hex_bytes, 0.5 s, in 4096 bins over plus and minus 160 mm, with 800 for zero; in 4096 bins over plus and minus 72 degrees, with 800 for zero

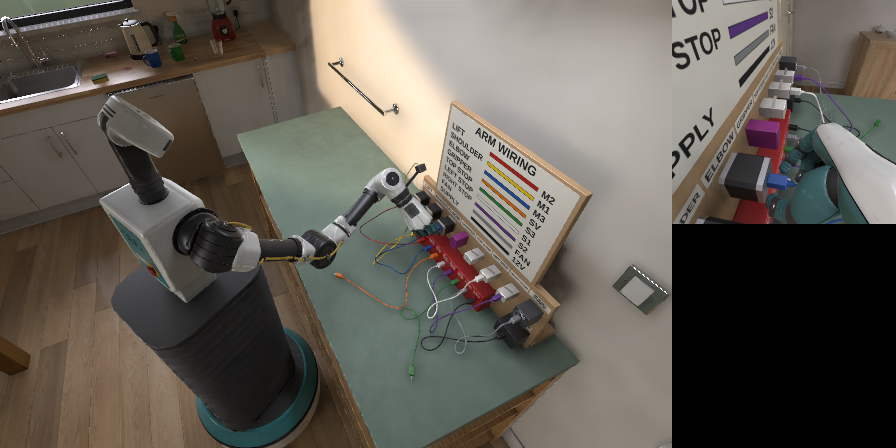R 266 872 803, 56 82 15, 27 -1 -96, 14, tips 15 26 124, 15 68 125, 7 43 72, -10 41 65, -22 39 59. Base. Camera 1039, -5 72 69, 100 6 0

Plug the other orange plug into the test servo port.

7CD7F55588408007A9D7A8008008008008008007F47FE80B8007F3802800800800800800800
